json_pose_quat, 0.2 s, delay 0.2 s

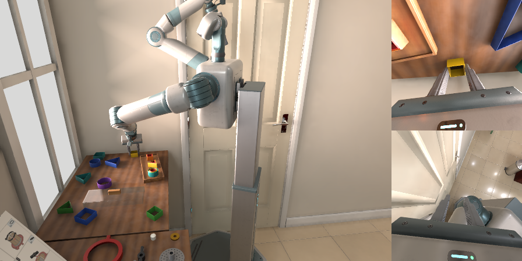R 107 -315 735, -32 -26 -91, -63 77 0, 41. L 679 -138 26, 23 -37 -90, 85 53 0, 46. Base. Camera -245 1166 807, 31 -87 -38, -94 -33 -2
{"right": {"position": [0.107, -0.315, 0.735], "rotation": [0.199, 0.329, -0.920, 0.072], "gripper": 0.041}, "left": {"position": [0.679, -0.138, 0.026], "rotation": [0.195, 0.473, 0.852, -0.108], "gripper": 0.046}, "base": [0.000, 0.000, 0.000]}

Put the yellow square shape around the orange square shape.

{"left": {"position": [0.679, -0.138, 0.044], "rotation": [0.197, 0.473, 0.852, -0.108], "gripper": 0.043}}
